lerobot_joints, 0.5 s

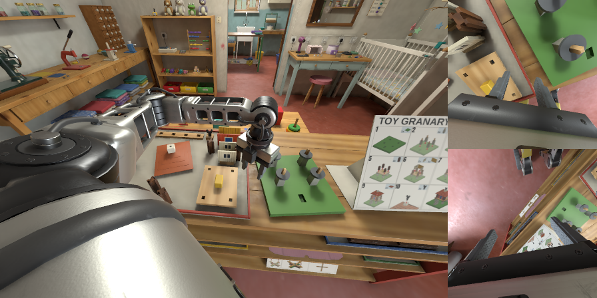R joints 152 47 -119 108 -47 98 -127, 343 -212 385, 0 0 -100, 0 100 0, 110. L joints 67 52 -73 116 -102 95 61, 389 201 98, 0 0 -100, 0 -100 0, 50. Torso joints 382. Base. Head 43 43. Camera 101 57 480, 53 50 -68, 69 -73 0
{"right_j1.pos": 151.6, "right_j2.pos": 47.3, "right_j3.pos": -118.8, "right_j4.pos": 107.7, "right_j5.pos": -47.3, "right_j6.pos": 98.0, "right_j7.pos": -127.1, "right_grip.pos": 100, "left_j1.pos": 67.3, "left_j2.pos": 52.1, "left_j3.pos": -72.6, "left_j4.pos": 116.3, "left_j5.pos": -102.5, "left_j6.pos": 95.1, "left_j7.pos": 61.5, "left_grip.pos": 46, "t1.pos": 381.9, "forward.pos": 0.0, "left.pos": 0.0, "turn_left.pos": 0.0, "pan.pos": 43.3, "tilt.pos": 42.9}

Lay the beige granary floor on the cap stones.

{"right_j1.pos": 151.6, "right_j2.pos": 47.3, "right_j3.pos": -118.8, "right_j4.pos": 107.7, "right_j5.pos": -47.3, "right_j6.pos": 98.0, "right_j7.pos": -127.1, "right_grip.pos": 100, "left_j1.pos": 59.3, "left_j2.pos": 72.3, "left_j3.pos": -69.5, "left_j4.pos": 130.4, "left_j5.pos": -102.3, "left_j6.pos": 88.7, "left_j7.pos": 89.7, "left_grip.pos": 46, "t1.pos": 381.9, "forward.pos": -0.1, "left.pos": -0.1, "turn_left.pos": 0.0, "pan.pos": 43.2, "tilt.pos": 43.0}
